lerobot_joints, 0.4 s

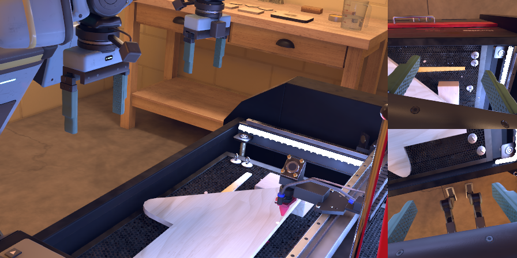R joints 153 12 -90 81 -63 100 -109, 498 -18 1039, 0 0 -100, 0 -100 0, 110. L joints 18 120 32 100 121 -97 11, 445 431 1029, -1 0 -100, 24 97 0, 91. Torso joints 289. Camera 1068 -681 1386, -46 80 -38, 85 52 9
{"right_j1.pos": 152.8, "right_j2.pos": 12.2, "right_j3.pos": -90.0, "right_j4.pos": 81.0, "right_j5.pos": -63.4, "right_j6.pos": 99.9, "right_j7.pos": -108.9, "right_grip.pos": 100, "left_j1.pos": 17.9, "left_j2.pos": 119.9, "left_j3.pos": 31.8, "left_j4.pos": 100.1, "left_j5.pos": 120.6, "left_j6.pos": -96.5, "left_j7.pos": 10.7, "left_grip.pos": 83, "t1.pos": 289.0}

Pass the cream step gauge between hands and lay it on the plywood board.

{"right_j1.pos": 152.7, "right_j2.pos": 12.2, "right_j3.pos": -90.0, "right_j4.pos": 80.9, "right_j5.pos": -63.4, "right_j6.pos": 99.9, "right_j7.pos": -108.9, "right_grip.pos": 100, "left_j1.pos": 9.5, "left_j2.pos": 120.6, "left_j3.pos": 33.9, "left_j4.pos": 98.9, "left_j5.pos": 118.0, "left_j6.pos": -90.5, "left_j7.pos": -6.2, "left_grip.pos": 74, "t1.pos": 289.0}
